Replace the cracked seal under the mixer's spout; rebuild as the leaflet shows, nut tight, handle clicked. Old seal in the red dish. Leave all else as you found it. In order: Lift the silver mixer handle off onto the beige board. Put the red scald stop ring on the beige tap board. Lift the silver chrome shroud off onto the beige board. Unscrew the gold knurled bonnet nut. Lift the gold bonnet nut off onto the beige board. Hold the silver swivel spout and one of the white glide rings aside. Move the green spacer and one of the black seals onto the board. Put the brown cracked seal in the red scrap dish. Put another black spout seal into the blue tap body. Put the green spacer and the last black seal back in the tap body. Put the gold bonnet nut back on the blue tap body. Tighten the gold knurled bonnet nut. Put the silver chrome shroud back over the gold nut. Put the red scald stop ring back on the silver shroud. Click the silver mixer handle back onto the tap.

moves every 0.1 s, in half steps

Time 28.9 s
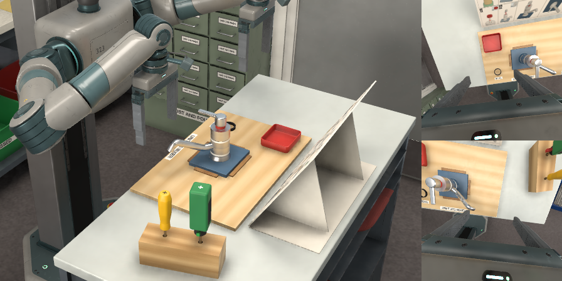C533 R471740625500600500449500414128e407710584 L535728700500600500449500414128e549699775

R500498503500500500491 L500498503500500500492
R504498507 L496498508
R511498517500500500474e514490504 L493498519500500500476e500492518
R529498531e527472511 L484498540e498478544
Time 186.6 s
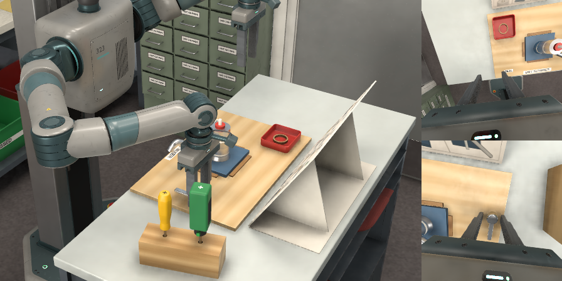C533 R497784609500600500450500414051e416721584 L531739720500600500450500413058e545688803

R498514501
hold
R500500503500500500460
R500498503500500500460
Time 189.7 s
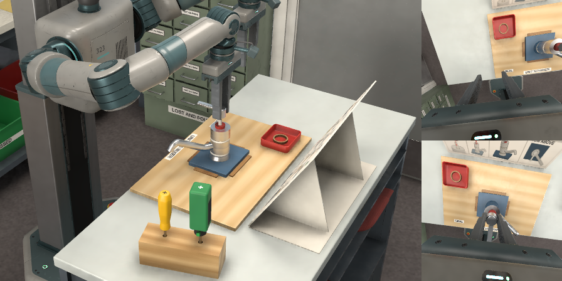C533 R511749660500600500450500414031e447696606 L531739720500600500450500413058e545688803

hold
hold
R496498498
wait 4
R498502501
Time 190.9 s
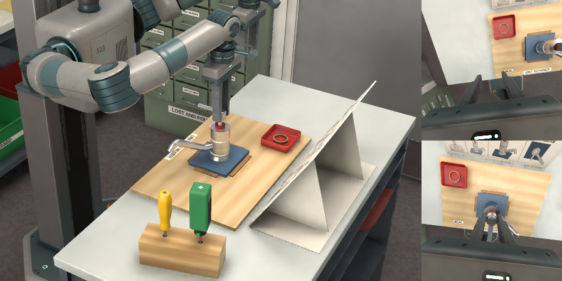C533 R511751660500600500449500414031e447697605 L531739720500600500450500413058e545688803

R499510498
R499506498
hold
hold
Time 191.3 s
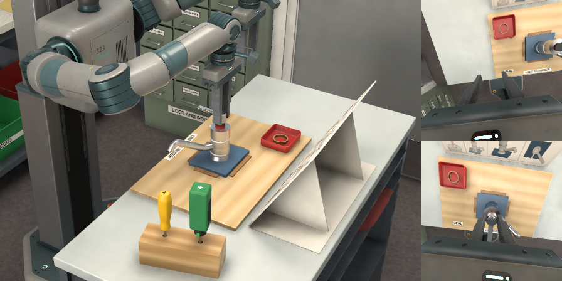C533 R511753660500600500448500415031e448698605 L531739720500600500450500413058e545688803

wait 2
R498502501
R498504501
R498508501
R498510501
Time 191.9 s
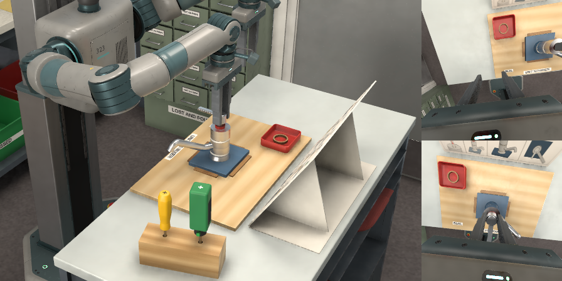C533 R511754660500600500448500415031e448698605 L531739720500600500450500413058e545688803

R497510500
R497510500
R497510500
R498510501
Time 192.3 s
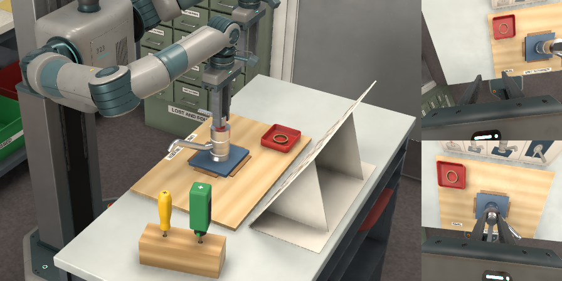C533 R511755660500600500448500415031e448699605 L531739720500600500450500413058e545688803

hold
R498508501
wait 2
R498506501
R498504501
R498502501
R498498501
hold
R498496501
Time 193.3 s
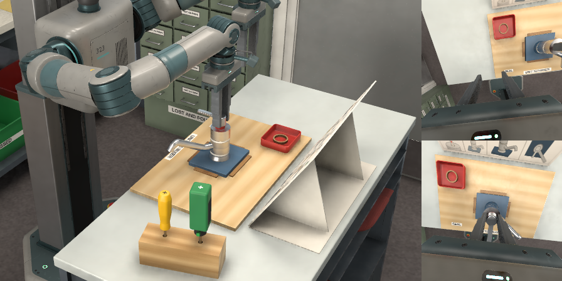C533 R511755660500600500448500415031e448700605 L531739720500600500450500413058e545688803

hold
R498494501
hold
hold
R498496501500500500521
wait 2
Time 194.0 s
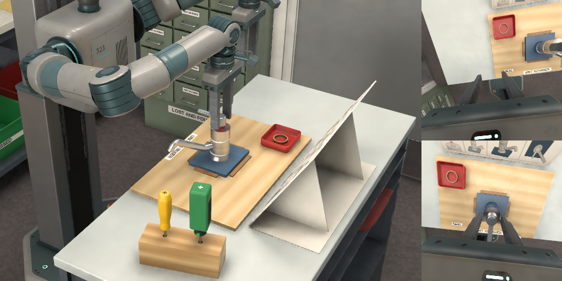C533 R512755660500600500448500415052e448699605 L531739720500600500450500413058e545688803

R497498500
R497492500
R497482500
R496458501
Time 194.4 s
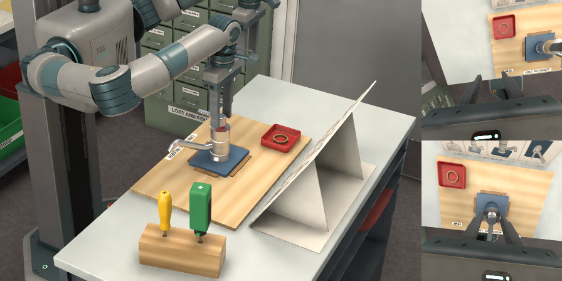C533 R511754660500600500448500415052e448699605 L531739720500600500450500413058e545688803

R496432501e495462512
R488414495500500500504
R470414483
R447428466500500500508
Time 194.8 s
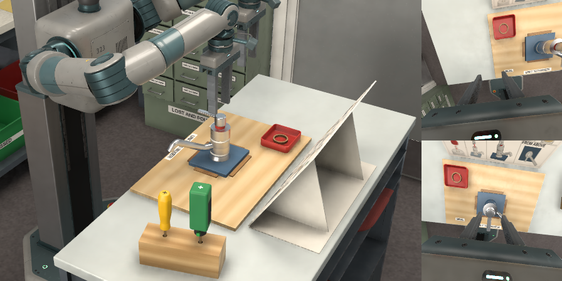C533 R509741659500600500448500415064e446692606 L531739721500600500450500413058e545688803

R424450447e421472462
R406468433500500500507e396472452
R396480423e387484447
R395484426500500500507e388498448
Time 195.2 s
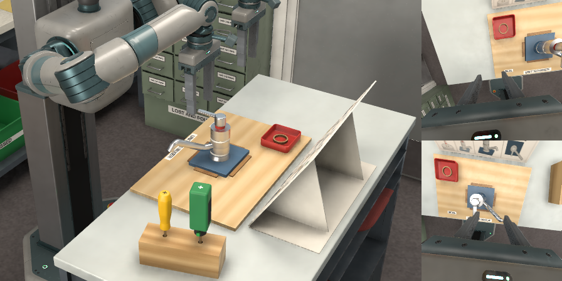C533 R495736648500600500448500415078e431688599 L531739720500600500450500413058e545688803

R400488428
R416488440
R436490455
R460494471
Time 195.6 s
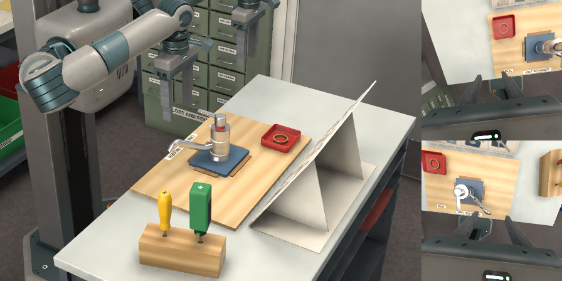C533 R483734639501600500448500415078e416690592 L531739720500600500450500413058e545688803

R478496487
hold
hold
hold
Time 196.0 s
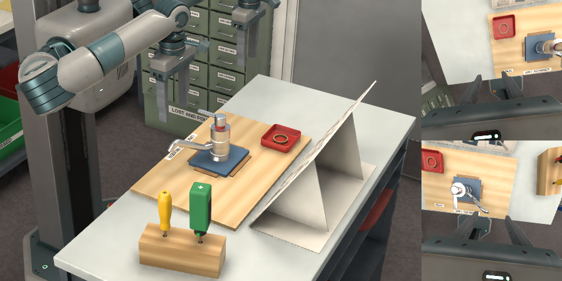C533 R481734637500600500448500415078e413691591 L531739720500600500450500413058e545688803

hold
hold
hold
hold
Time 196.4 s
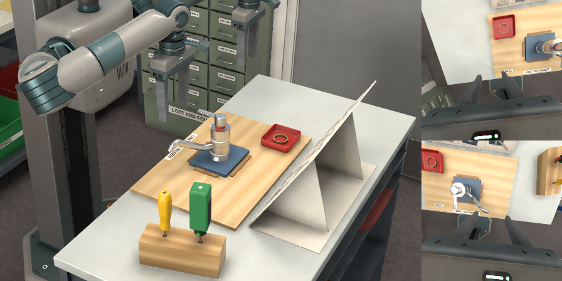C533 R481734637500600500448500415078e413690592 L531739720500600500450500413058e545688803

hold
hold
hold
hold
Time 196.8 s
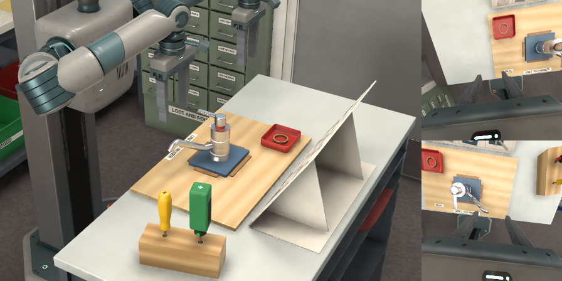C533 R481734637500600500448500415078e413690592 L531739720500600500450500413058e545688803

done
